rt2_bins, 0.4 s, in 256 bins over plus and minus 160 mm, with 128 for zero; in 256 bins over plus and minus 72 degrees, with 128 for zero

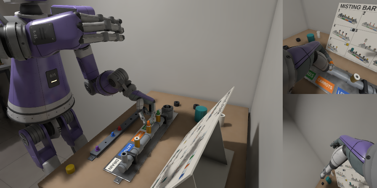R 416 -106 1315, 4 97 -24, 95 4 30, 96, tips 15 -12 123, 21 106 124, 4 106 125, -13 107 122. L 417 122 947, 35 -45 -82, -75 -66 4, 3, tips 16 -33 124, 16 -58 126, 6 -44 69, -10 -41 60. Base. Camera 712 -427 1356, -46 78 -42, 87 49 -4

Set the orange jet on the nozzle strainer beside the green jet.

0 128 128 128 128 128 128 0 128 128 128 128 128 128 128 128 128 128 128 128 128 128 128 128 128 128 219 128 135 128 127 119 127 128 128 129 128 128 129 128 128 128
